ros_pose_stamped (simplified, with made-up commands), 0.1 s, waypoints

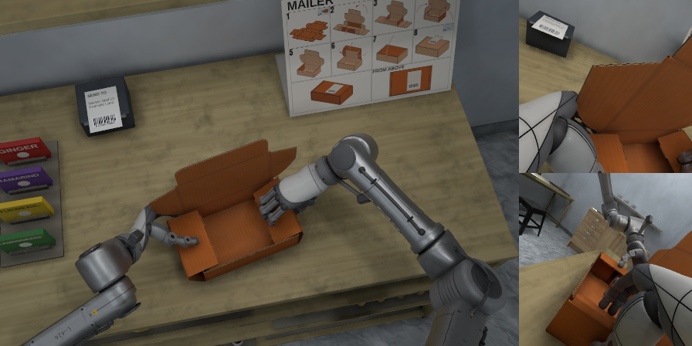R 593 -208 55, -5 29 -96, -17 94 29, 44, tips 14 21 133, 25 81 135, 6 81 135, -11 82 131. L 610 2 76, -6 -85 -52, -95 -11 29, 72, tips 11 -7 134, 25 -95 135, 6 -95 135, -11 -95 131. Base. Camera 162 -68 1298, 40 -8 -91, -20 -98 0
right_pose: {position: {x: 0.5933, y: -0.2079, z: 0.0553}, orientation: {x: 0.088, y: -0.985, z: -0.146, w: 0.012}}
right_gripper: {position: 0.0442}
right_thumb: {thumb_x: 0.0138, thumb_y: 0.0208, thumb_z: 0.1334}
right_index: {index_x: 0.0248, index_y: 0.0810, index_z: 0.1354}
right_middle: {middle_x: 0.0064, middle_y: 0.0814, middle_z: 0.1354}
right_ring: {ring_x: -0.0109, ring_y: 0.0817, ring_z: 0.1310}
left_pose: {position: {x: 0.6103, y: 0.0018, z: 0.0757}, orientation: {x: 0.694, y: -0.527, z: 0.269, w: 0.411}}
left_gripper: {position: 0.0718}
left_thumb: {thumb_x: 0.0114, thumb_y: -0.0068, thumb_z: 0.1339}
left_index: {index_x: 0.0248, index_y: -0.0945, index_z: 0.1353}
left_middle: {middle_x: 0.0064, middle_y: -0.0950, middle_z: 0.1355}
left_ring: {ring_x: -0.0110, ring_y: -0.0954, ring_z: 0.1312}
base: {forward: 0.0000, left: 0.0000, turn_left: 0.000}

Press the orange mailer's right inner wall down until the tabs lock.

right_pose: {position: {x: 0.5922, y: -0.2031, z: 0.0373}, orientation: {x: 0.090, y: -0.995, z: -0.030, w: 0.000}}
right_gripper: {position: 0.0432}
right_thumb: {thumb_x: 0.0135, thumb_y: 0.0218, thumb_z: 0.1342}
right_index: {index_x: 0.0248, index_y: 0.0811, index_z: 0.1353}
right_ring: {ring_x: -0.0109, ring_y: 0.0822, ring_z: 0.1310}
left_pose: {position: {x: 0.6100, y: 0.0020, z: 0.0711}, orientation: {x: 0.697, y: -0.525, z: 0.273, w: 0.404}}
left_gripper: {position: 0.0570}
left_thumb: {thumb_x: 0.0124, thumb_y: -0.0137, thumb_z: 0.1341}
left_index: {index_x: 0.0247, index_y: -0.0945, index_z: 0.1353}
left_middle: {middle_x: 0.0064, middle_y: -0.0949, middle_z: 0.1355}
left_ring: {ring_x: -0.0120, ring_y: -0.0924, ring_z: 0.1312}
base: {forward: -0.0001, left: 0.0004, turn_left: -0.001}
